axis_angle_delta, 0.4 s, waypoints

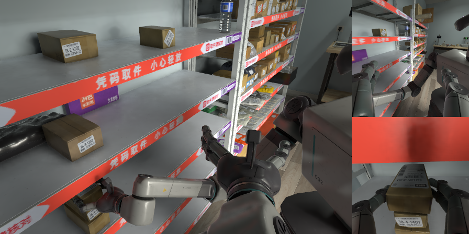R 852 -220 167, 76 -61 -20, -63 -78 0, 72, tips 0 -45 145, 12 44 147, -12 43 147. L 456 58 519, -34 -94 -7, -94 34 -3, 126, tips 0 75 145, 12 -74 147, -12 -74 147. Camera 638 420 774, -12 -88 -46, -99 14 -1

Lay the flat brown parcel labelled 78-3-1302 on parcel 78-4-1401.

right position: -0.1 0.1 -0.9; rotation: -0.57 0.29 0.77 1.0; gripper: 5.7; thumb: 0.0 3.1 -0.5; index: 0.0 -3.2 -0.7; middle: 0.0 -3.0 -0.6
left position: 0.0 -0.1 0.0; rotation: 0.60 -0.80 0.09 0.1
